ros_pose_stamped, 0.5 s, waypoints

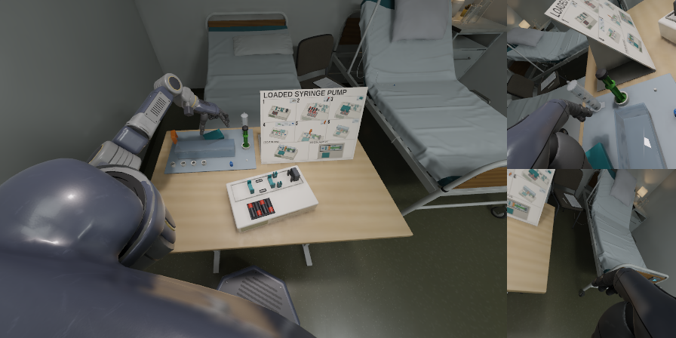R 381 -449 1159, 0 0 -100, 100 0 0, 96, tips 15 -12 123, 21 106 124, 4 106 125, -13 107 122, -28 104 102. L 558 448 975, 0 -1 -100, -81 59 -1, 96, tips 15 12 123, 24 -106 124, 6 -107 125, -10 -40 66, -21 -39 60. Base. Head 26 54. Camera 98 32 1495, 52 26 -81, 44 -90 0
right_pose: {position: {x: 0.3806, y: -0.4492, z: 1.1590}, orientation: {x: -0.707, y: -0.707, z: 0.000, w: 0.001}}
right_gripper: {position: 0.0960}
right_thumb: {thumb_x: 0.0150, thumb_y: -0.0120, thumb_z: 0.1231}
right_index: {index_x: 0.0211, index_y: 0.1056, index_z: 0.1242}
right_middle: {middle_x: 0.0039, middle_y: 0.1063, middle_z: 0.1253}
right_ring: {ring_x: -0.0125, ring_y: 0.1067, ring_z: 0.1216}
right_little: {little_x: -0.0281, little_y: 0.1044, little_z: 0.1022}
left_pose: {position: {x: 0.5577, y: 0.4485, z: 0.9755}, orientation: {x: 0.452, y: -0.892, z: 0.004, w: 0.002}}
left_gripper: {position: 0.0960}
left_thumb: {thumb_x: 0.0152, thumb_y: 0.0120, thumb_z: 0.1231}
left_index: {index_x: 0.0241, index_y: -0.1055, index_z: 0.1244}
left_middle: {middle_x: 0.0061, middle_y: -0.1067, middle_z: 0.1254}
left_ring: {ring_x: -0.0096, ring_y: -0.0400, ring_z: 0.0661}
left_little: {little_x: -0.0215, little_y: -0.0390, little_z: 0.0598}
base: {forward: 0.0000, left: 0.0000, turn_left: 0.000}
head: {pan: 0.458, tilt: 0.944}

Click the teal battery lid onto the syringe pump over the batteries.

right_pose: {position: {x: 0.3804, y: -0.4495, z: 1.1590}, orientation: {x: -0.707, y: -0.707, z: 0.000, w: 0.001}}
left_pose: {position: {x: 0.5901, y: 0.4955, z: 0.9251}, orientation: {x: 0.470, y: -0.883, z: 0.001, w: 0.002}}
left_thumb: {thumb_x: 0.0150, thumb_y: 0.0124, thumb_z: 0.1229}
left_index: {index_x: 0.0241, index_y: -0.1058, index_z: 0.1245}
left_middle: {middle_x: 0.0056, middle_y: -0.1065, middle_z: 0.1258}
left_ring: {ring_x: -0.0097, ring_y: -0.0400, ring_z: 0.0662}
left_little: {little_x: -0.0213, little_y: -0.0386, little_z: 0.0600}
base: {forward: -0.0005, left: 0.0004, turn_left: 0.000}
